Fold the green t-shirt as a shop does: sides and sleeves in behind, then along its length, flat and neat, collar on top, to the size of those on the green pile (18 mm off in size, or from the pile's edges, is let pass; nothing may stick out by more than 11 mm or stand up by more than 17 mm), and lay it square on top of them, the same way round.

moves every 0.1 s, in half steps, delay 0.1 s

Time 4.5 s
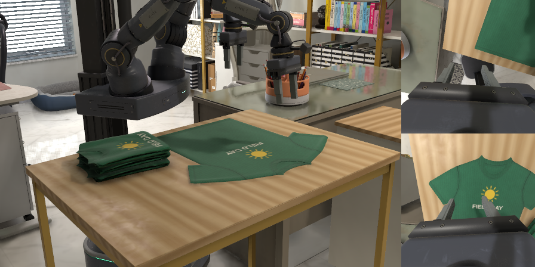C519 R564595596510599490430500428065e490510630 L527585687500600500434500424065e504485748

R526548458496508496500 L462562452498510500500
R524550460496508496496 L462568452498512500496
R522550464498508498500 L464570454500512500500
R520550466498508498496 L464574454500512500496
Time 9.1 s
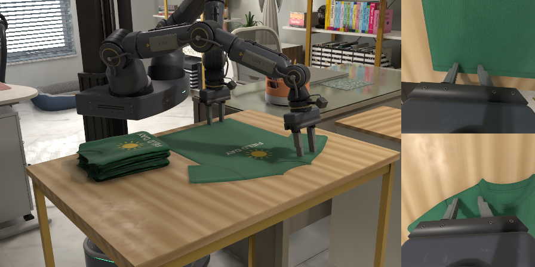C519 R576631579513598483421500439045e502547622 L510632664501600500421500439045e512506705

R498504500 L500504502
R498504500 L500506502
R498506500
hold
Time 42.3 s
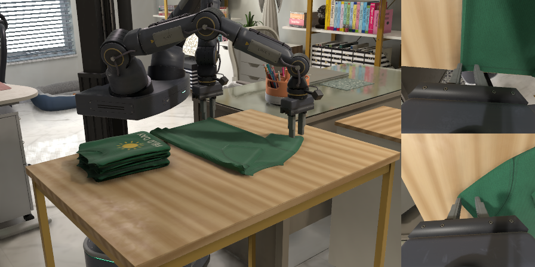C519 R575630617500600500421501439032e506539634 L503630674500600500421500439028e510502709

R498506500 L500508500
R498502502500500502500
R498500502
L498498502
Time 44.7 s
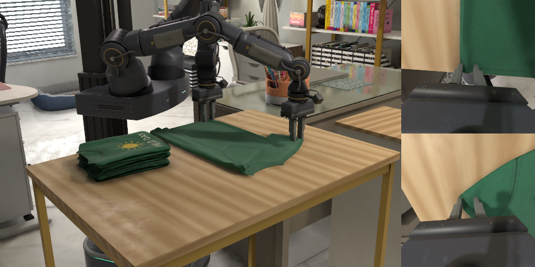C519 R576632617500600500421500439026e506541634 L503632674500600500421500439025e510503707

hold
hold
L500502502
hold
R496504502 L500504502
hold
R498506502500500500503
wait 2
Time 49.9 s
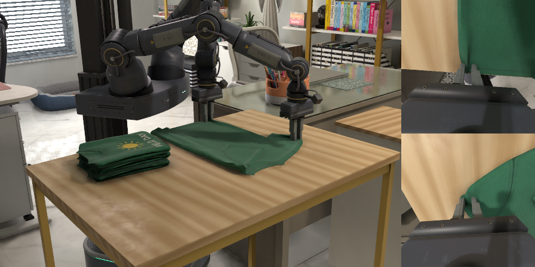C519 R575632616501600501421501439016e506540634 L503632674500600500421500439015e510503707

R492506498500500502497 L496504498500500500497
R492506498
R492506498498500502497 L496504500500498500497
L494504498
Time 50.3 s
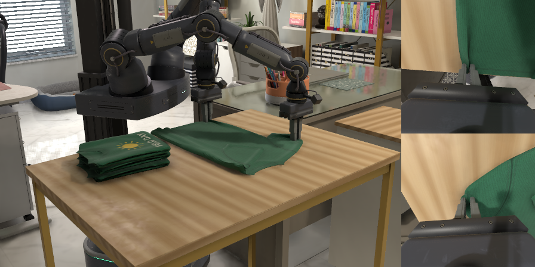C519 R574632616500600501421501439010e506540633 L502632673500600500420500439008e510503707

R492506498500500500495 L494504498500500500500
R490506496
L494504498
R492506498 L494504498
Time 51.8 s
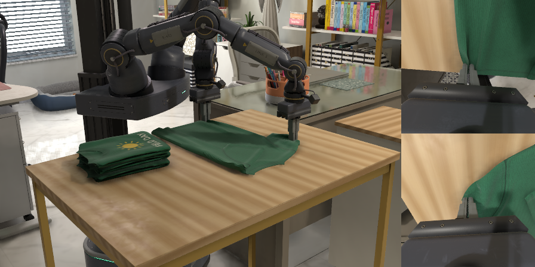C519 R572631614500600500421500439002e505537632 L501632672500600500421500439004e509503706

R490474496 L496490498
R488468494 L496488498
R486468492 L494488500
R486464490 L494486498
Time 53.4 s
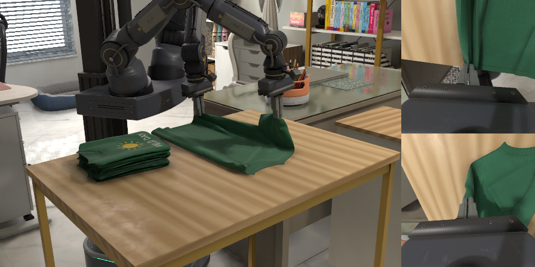C519 R556608602509599508421512439002e486511622 L496624668510599507422513439004e498499703

R472492480508500490500 L490498494508500490500
R472494480508500490500 L490498496506500490500
R470494478508500490500 L490498496506500492500
R470494480506500492500 L490498496508500492500
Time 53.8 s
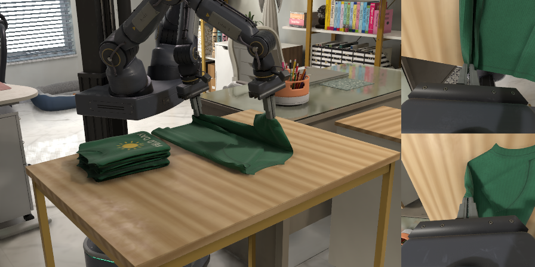C519 R550607597517598513423521440002e479508616 L494624666517598513423521440004e492499699

R472496480506500492500 L490500496508500490500
R472498482508500492500 L492500496506500490500
R470502480508500490500 L492500496506500490500
R472506480506500490500 L492500496506500492500
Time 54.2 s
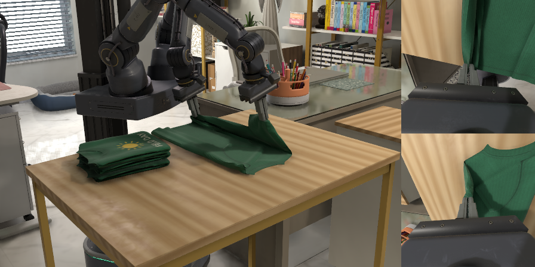C519 R544607593523596518424529442002e472507610 L492624665524596518425530441004e487501695

R472512482506500490500 L492502498508500492500
R472516482508500492500 L494502498508500490500
R472520480508500492500 L494502498506500490500
R472522480506500490500 L494504498506500492500
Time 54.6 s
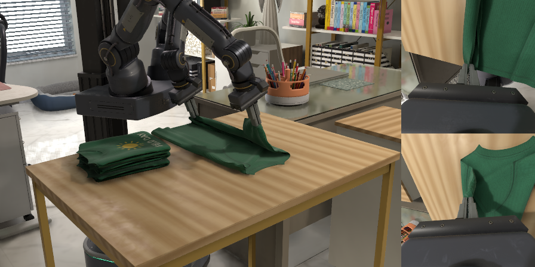C519 R539610589528593523426536443002e468507606 L491624664529593522427537443004e483503692

R472524482506500490500 L494504500506500492500
R476522484506500492500 L494504500506500492500
R476522486508500492500 L494504498506500490500
R478522486506500492500 L494504498506500492500
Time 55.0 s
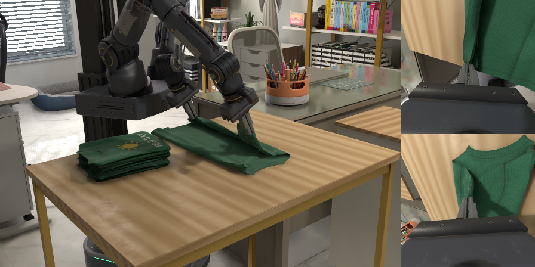C519 R533616584535590527429544445002e462511598 L490626663535590527429545445004e478506687

R478522486506500492500 L494502498506500492500
R480522488506500492500 L494502498506500492500
R480522488506500492500 L494504500506500492500
R482522488504500494500 L496504500504500494500
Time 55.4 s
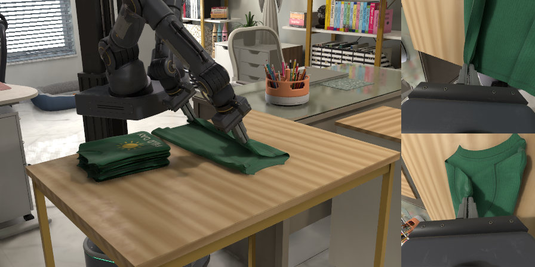C519 R529621581540586531432551447002e457516592 L489627663540586531432551447004e474509684

R486520490504500494500 L498502500502500496500
R486518492504500494500 L498500500502500498500
R488516494504500494500
R492512496
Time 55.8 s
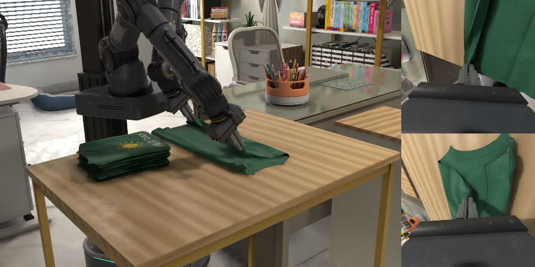C519 R527625579543584534434554449002e455519589 L488627662542585532433553448004e473510683

R492510498502500498500
R494506500502500498500
R494506500
R498502500500500498500
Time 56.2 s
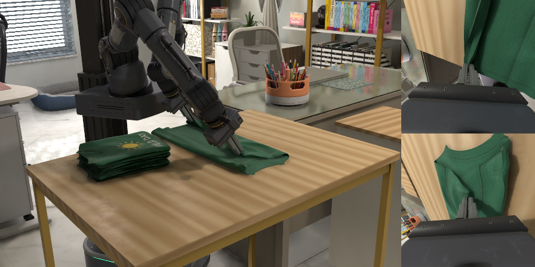C519 R525627578544583535435556450002e454522587 L488627662542585532433553448004e473510683

hold
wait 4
R500498504 L500500504
hold
hold
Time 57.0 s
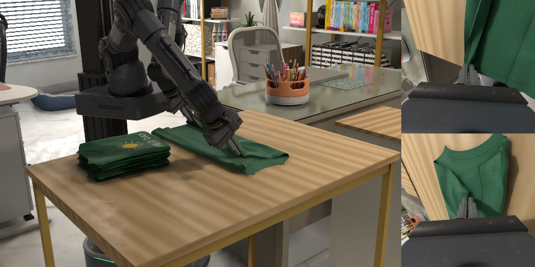C519 R525628578545582535435557450002e453522587 L488627662542585532433553448004e473510683

hold
R498498502500500500511 L498500502500500500509
hold
hold
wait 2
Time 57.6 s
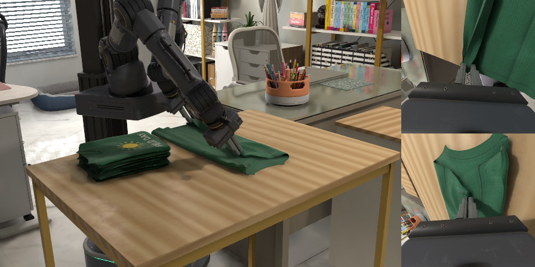C519 R525628578545582535435557450008e453522587 L488627662542585532433553448013e473510683

hold
R500496502500500500507 L500498504500500500508
hold
L500498502500500500497
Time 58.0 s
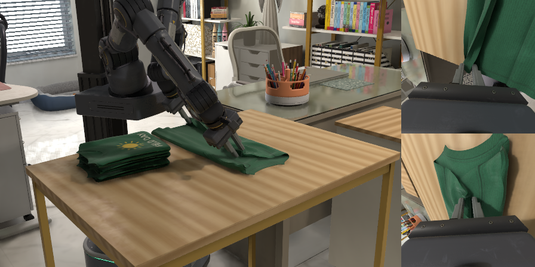C519 R525628578545582535435557450020e453522587 L488627663542585533433553448021e473510683

L498498502500500500490
L498500502500500500490
L500500502498500500490
hold
L500498502500500500509
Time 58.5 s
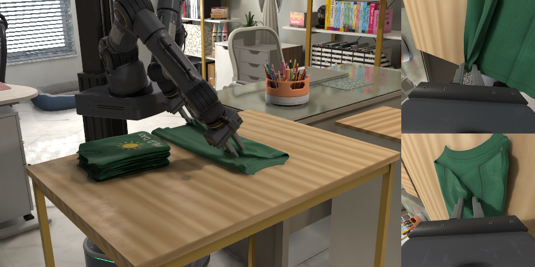C519 R525628578545582535435557450020e453522587 L488627663542585532433553448011e473510683

L498498502
hold
hold
hold
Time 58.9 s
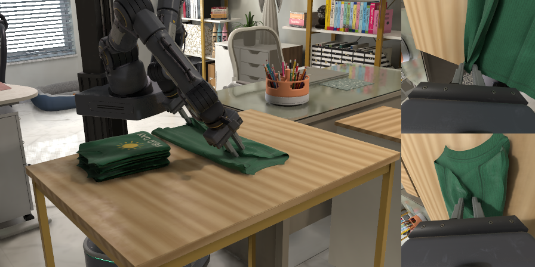C519 R525628578545582535435557450020e453522587 L488627663542585533433553448020e473510683

R498498504500500500503
hold
R498498502
R498498500498500502500 L498498502498500502503
R496496500496500504500 L498498500498500506500
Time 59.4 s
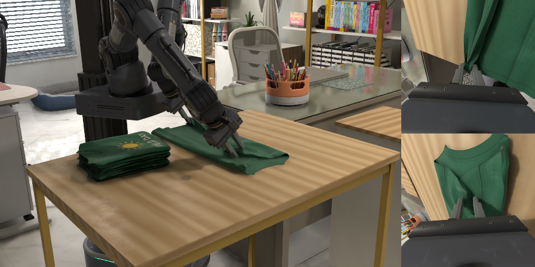C519 R525628578545582535435557450023e453522587 L488627663542585533433553448020e473510683

R496494500494500506497 L496500498496498508500
R492494498492500510500 L494500498496498512500
R490494496490500512500 L490500496496498514500
R490494494488500514500 L490498496494496516497
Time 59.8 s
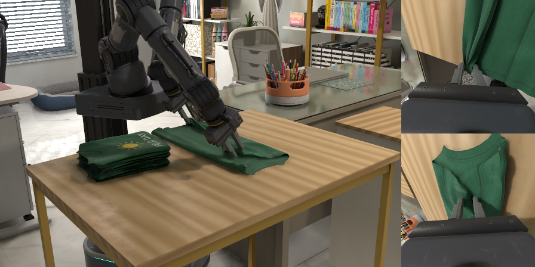C519 R524627578540586531432551447023e456519590 L488627662535588531430547446023e478509685

R488494494488500514500 L490498494494496518500
R486496494488500514500 L488498492494498518496
R486496492488500514500 L486500490494498516503
R484496490490500514500 L484500490492498516500
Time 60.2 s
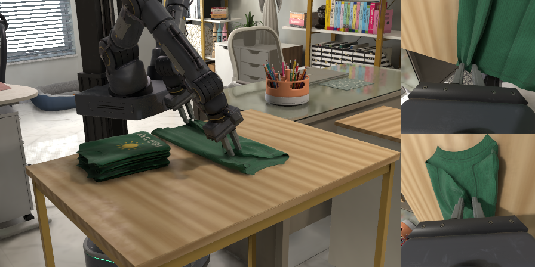C519 R522626576531592524427539444020e460515594 L485627660523593528426536443019e484508687

R484496490490500514500 L482500490492498516500
R484496490488500514503 L482500490494498514500
R484496490488500514500 L482500488494500516500
R482496488490500514500 L482500488494500514500
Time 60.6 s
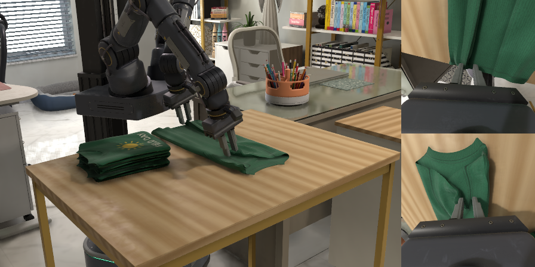C519 R519626574522596518424529441020e463513597 L482627658514596524424526441022e488508688

R480496486492500512500 L482498488494498512500
R480494488492500510500 L480498488494498512500
R480494488492500508500 L482496490496500512500
R484492490492500508500 L484496492496500510500
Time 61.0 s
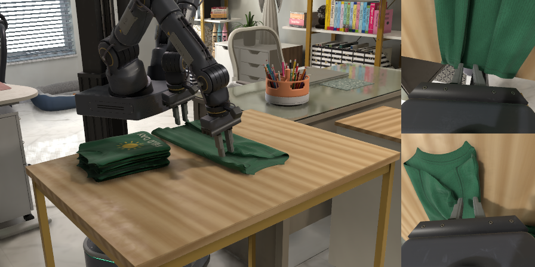C519 R515626570514598512422518440023e465512600 L479627655504598520422516439022e492509689

R486492492494500506500 L488494494496500508500
R488488494496500506500 L490490494496500506500
R490482494496500504500 L492486494498500504500
R490474494496500504500 L492480494498500502500
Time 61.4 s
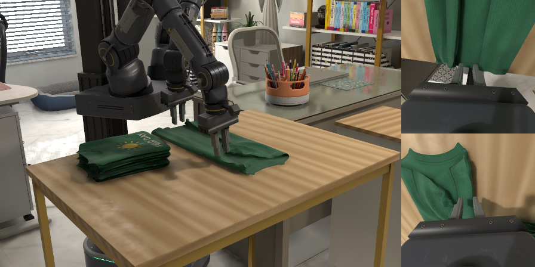C519 R512624568509599508421512439023e466510602 L476626653498598518421510439022e495509691

R490470494 L494472494498500502500
R492466496498500504500 L496468494498500502500
R494462496 L498464494498500502500
R496462496496500504500 L498464496498500502500e512488518
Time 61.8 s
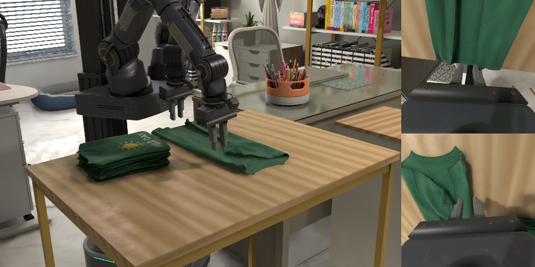C519 R510619567507600506421509439023e465507604 L475621651496599517421508439022e495507693

R496466498 L500468498498500502500
R498472500498500502500 L500474500
R498478500 L500480500
R498486502 L498488500
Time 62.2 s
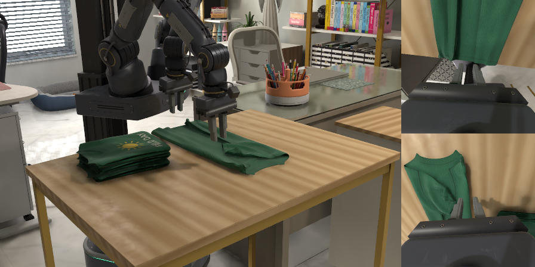C519 R510611566504600504421506439023e463503606 L475614650495599516421506439022e496504696

L500494502500500502500
hold
hold
hold
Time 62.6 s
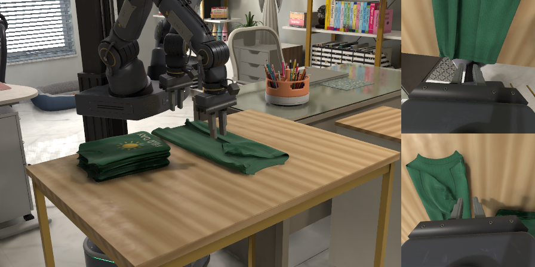C519 R510610566504600504421506439023e463503607 L475613650494599516421505439022e497504697

R502498506500498500500 L500500506498500498500
R506498510 L506500508
R512498516498496502500 L512498514496500500500
R514498522498494502500 L516498518496500500500
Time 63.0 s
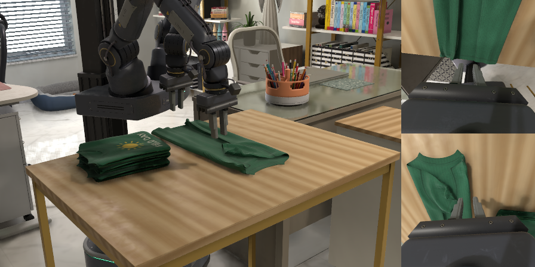C519 R511610567504600504422505438023e464503607 L476613651495599514421505439022e498503698

R520500528498490502500 L520500522496500498500
R520502530498490502500 L522502522494500498500
R524502532498490502500 L524502524494500498500
R524502534496488502500 L524504526494500498500
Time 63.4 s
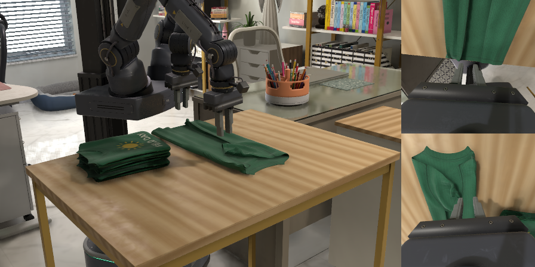C519 R515611572502600503426503433023e466503609 L480613654496599511421503439022e499501701

R524504534496488502500 L524504526494500498500
R522504532498488502500 L522504524492500500500
R522506532498488502500 L520506522492500498500
R522506532498488502500 L520508522494500498500
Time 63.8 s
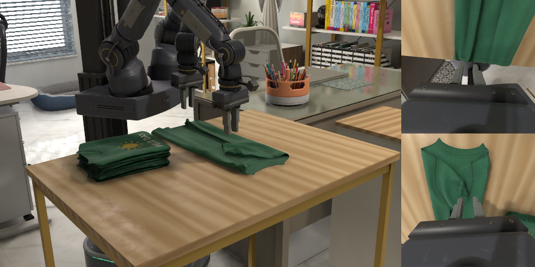C519 R521612579500600501433500426023e471503613 L486615660497600505421501439022e502498707

R522510532498488500500 L518510522496500498500
R522514532498488500500 L518512522496500498500
R520522534500488500500 L518518522496500498500
R520528534500490500500 L518524522496500496500
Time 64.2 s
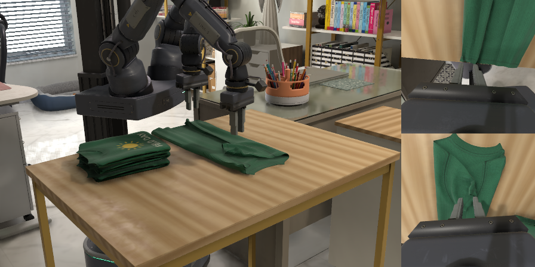C519 R526616585500600500439499420023e475505615 L490618664498600503421500439022e503497709

R518532530500490500500 L516528520496500496500
R516532526500488500500 L510528516496500498500
R510528516500490500500 L506526510496500498500
R502524508500494500500 L502522504
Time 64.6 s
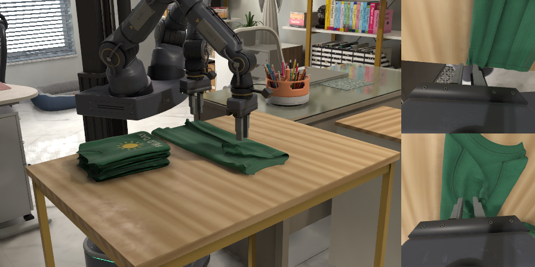C519 R529622590499600500446499416023e479509615 L493624667500600500421500439022e503499707

R498522502 L498520502
R498520498 L496518500
R498514498 L496514500
R496510496 L496510498
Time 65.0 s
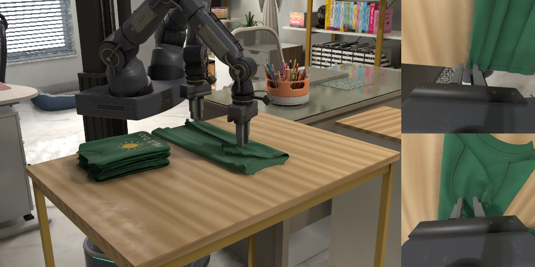C519 R529627590499600500446499416023e480511614 L492627667500600500421500439022e503500705

R494506496 L494504498
R494502492 L492502498
R492500490 L492502498
R492500488 L492502496
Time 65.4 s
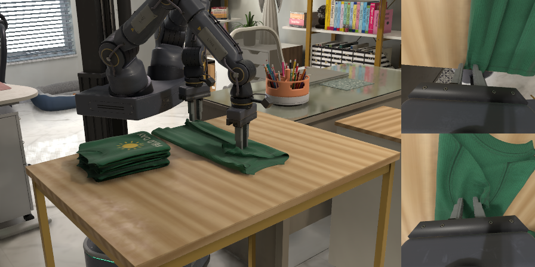C519 R528628588499600500446500416023e480512613 L491629666500600500421500439022e502501702

R490498486 L492500496
R488498486500500498497 L490500496
R488498486500500500496 L490500496
R488500486 L490500494
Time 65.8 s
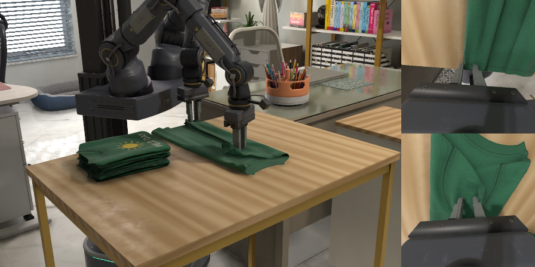C519 R526628585500600500446500416023e479512611 L490629665500600500421500439022e501502701

R490500486 L492500494
R488500486 L492500496
R488498486498500498503 L490500496
R490498486 L490500496
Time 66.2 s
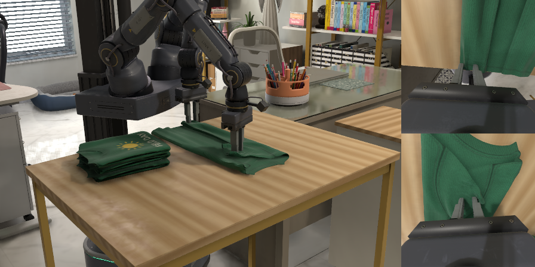C519 R524629581500600500446500416019e477513609 L488629663500600500421500439022e499502700

R490500488500500500500 L490500496
R490500488 L490500496
R490500488 L490500496
R490498488 L490500496
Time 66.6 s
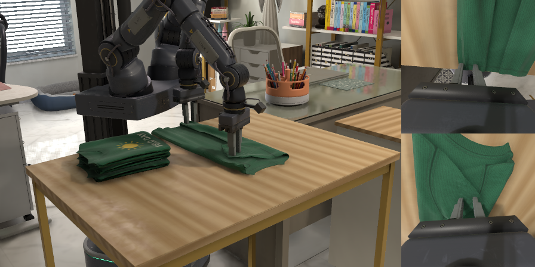C519 R522629578500600500446500416022e476513607 L486629662500600500421500439022e498503699

R492498490 L492500496
R494498492 L494500496
R494498494
L496498500
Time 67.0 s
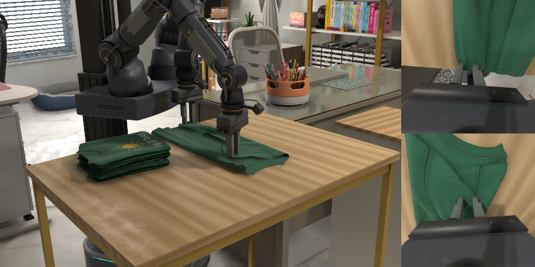C519 R520629576500600500446500416022e475513606 L485630660500600500421500439022e498503698

hold
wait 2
L500500504
L502500504
L504500506
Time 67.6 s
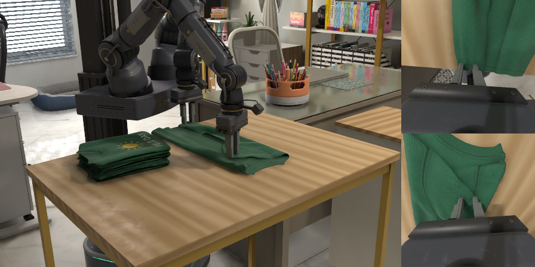C519 R520629576500600500446500416022e475513606 L485630661500600500421500439022e497503698

R498500502 L506500508
L506500508
R498500502 L508500508
R500500502 L508500508
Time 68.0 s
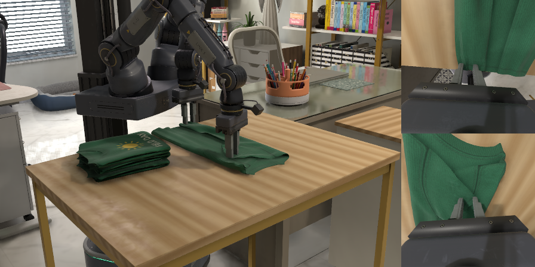C519 R520629576500600500446500416022e475514606 L486630661500600500421500439022e498503698

L506500508
L504500506
L502500506
hold
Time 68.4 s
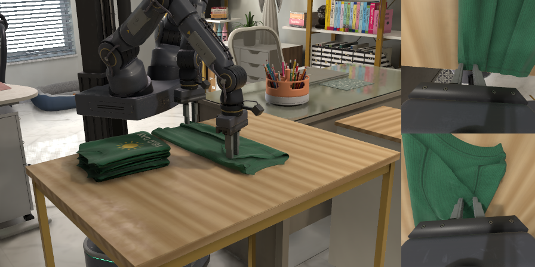C519 R520630576500600500446500416022e476514606 L487630662500600499421500439022e499503699

hold
L500498502
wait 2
R498500502 L498502502
R498502502
R498504502 L500504502
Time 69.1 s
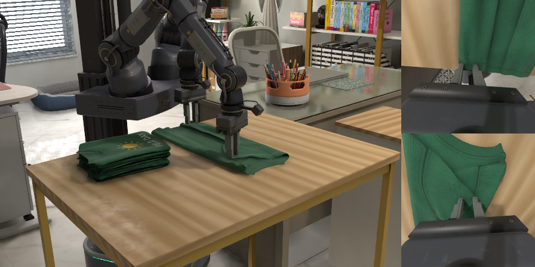C519 R520630576500600500446500416022e476514606 L487630663500600500421500439022e499503699

R500504502
L500502502
R500502502 L498502502
R498502502 L498504502
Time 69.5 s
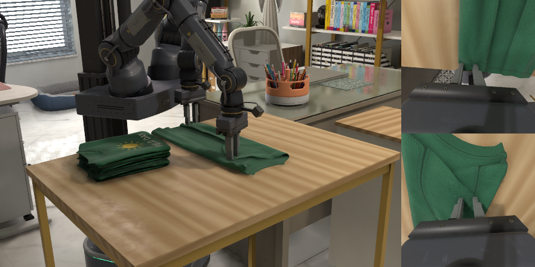C519 R520631576500600500446500416022e476514606 L488631663500600500421500439022e499503698

R498504502
L500502502
hold
R498502502 L500502502
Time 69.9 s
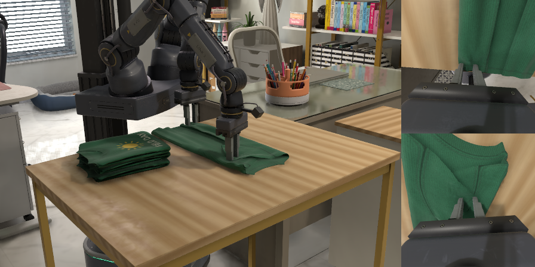C519 R520631576500600500446500416022e476515606 L488632663500600499421500439023e499504698

L498502502
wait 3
R498496502 L500496502
R498488502 L500488502
R500480502 L498478502
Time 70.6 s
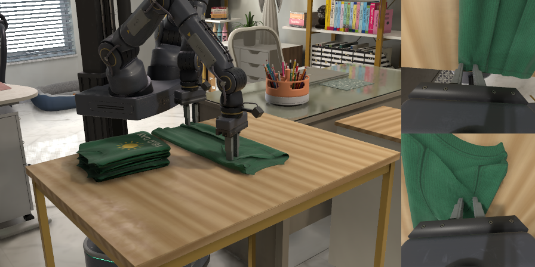C519 R520631576500600500446500416022e476514606 L488631663500600500421500439022e499503699

R500470502 L498470502
R500464502 L500466504
R498462502 L500464502
R496464500500502500500 L502466502
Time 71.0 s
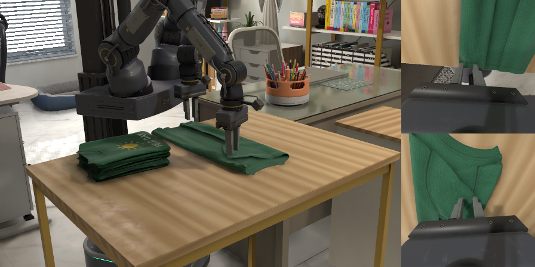C519 R520624576500600500447500416022e474511607 L488624663500600499421500439022e499499703

R496464496500504500500 L506464500
R494466494500506500500 L510466498
R492464492500506500500 L514466498
R488466490500506500500 L518468496
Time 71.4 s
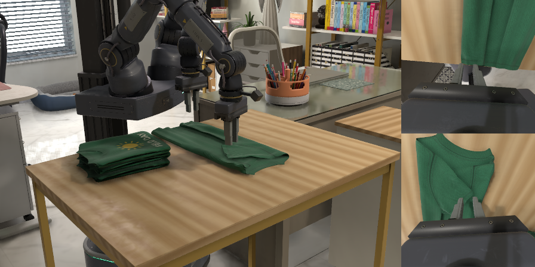C519 R519617574500600500444500417022e471507608 L490617662500600500421500439022e501496709

R488466486500506500500 L520468494
R488468484 L522470494
R488472484500504500500 L522474496502500500500
R490478488 L518480496
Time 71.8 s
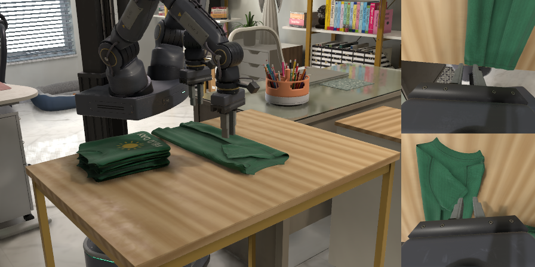C519 R517611571500600500441500419022e467504609 L494611660500600500421500439022e503495713

R492486492500502500500 L512486498
R494492496 L506492500
hold
hold
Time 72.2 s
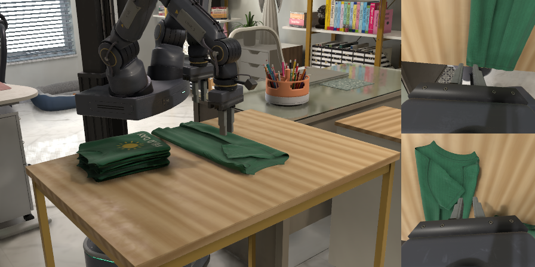C519 R516609569500600500440500420022e466504608 L496609660500600500421500439022e504494714

hold
R502498504
R504498506 L500500504 B500500499
R506496508 L500500508500498500500 B501500497
R506496510 L502498510 B501499495
